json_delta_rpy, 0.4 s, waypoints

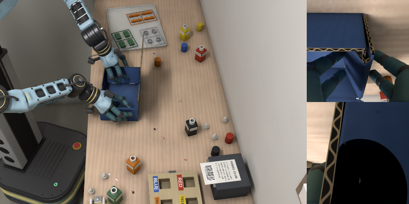R 519 -19 858, 76 19 -62, -29 96 -6, 4, tips 18 -13 131, 19 7 130, -19 6 130, -19 -15 131. L 430 165 861, 41 13 -90, -28 96 1, 42, tips 19 28 131, 19 -30 131, -19 -28 131, -19 27 131. Base. Camera 869 -771 1903, -20 61 -77, 95 31 0

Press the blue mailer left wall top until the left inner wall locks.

{"right": {"position": {"x": 0.9, "y": -1.0, "z": -9.8}, "rotation": {"roll": 0.5, "pitch": -1.3, "yaw": 0.0}, "grip": 0.00, "thumb": {"thumb_x": 0.6, "thumb_y": 10.0, "thumb_z": -3.6}, "index": {"index_x": 0.0, "index_y": -11.0, "index_z": -5.1}, "middle": {"middle_x": 0.0, "middle_y": -10.8, "middle_z": -4.8}, "ring": {"ring_x": 0.0, "ring_y": 14.9, "ring_z": -5.8}}, "left": {"position": {"x": 26.5, "y": 6.0, "z": 9.0}, "rotation": {"roll": 8.1, "pitch": -19.4, "yaw": -2.2}, "grip": 0.33, "thumb": {"thumb_x": 0.0, "thumb_y": 0.1, "thumb_z": 0.0}, "index": {"index_x": 0.0, "index_y": 4.6, "index_z": -0.2}, "middle": {"middle_x": 0.0, "middle_y": 0.1, "middle_z": -0.3}, "ring": {"ring_x": 0.0, "ring_y": 0.4, "ring_z": 0.1}}, "base": {"forward": -0.1, "left": -0.2, "turn_left": 0.0}}
